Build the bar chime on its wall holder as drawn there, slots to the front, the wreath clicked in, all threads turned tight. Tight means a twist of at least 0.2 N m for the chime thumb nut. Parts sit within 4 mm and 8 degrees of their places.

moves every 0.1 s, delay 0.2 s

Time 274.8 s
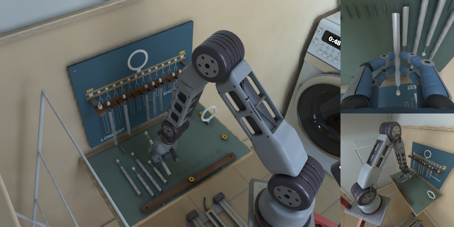C546 R487773460469591527417488446008t518488646i518512646m482512646r482488646e531626424

R490481508522501514500
R491482508523501513500
R490482508523500512500
R489483508524500512500
R489483508524501511500
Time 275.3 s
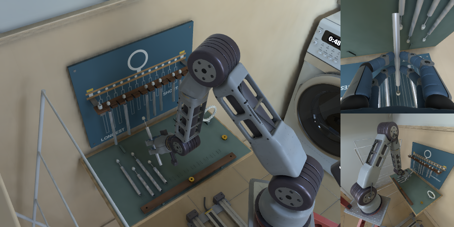C546 R481762465449563559420490442008t518488646i518512646m482512646r482488646e525629421

R489483509525501510500
R488481511525502510500
R485479512524502510500
R483475514521503511500
R481471517516503511500
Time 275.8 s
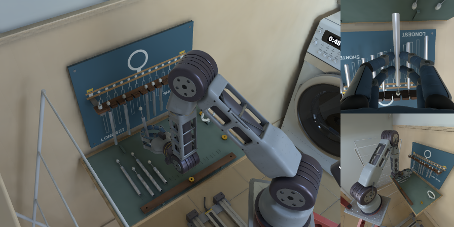C546 R475751471443522579419501441008t518488646i518512646m482512646r482488646e512642421

R483475515510502509500
R488481511506501506500
R494490505503500504500
R498496502
hold
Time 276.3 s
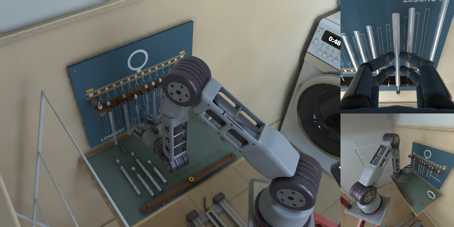C546 R468739478444500583417500444008t518488646i518512646m482512646r482488646e510644422

hold
R497501504
R494501508501500500500
R492501511
R491501513
R492503512
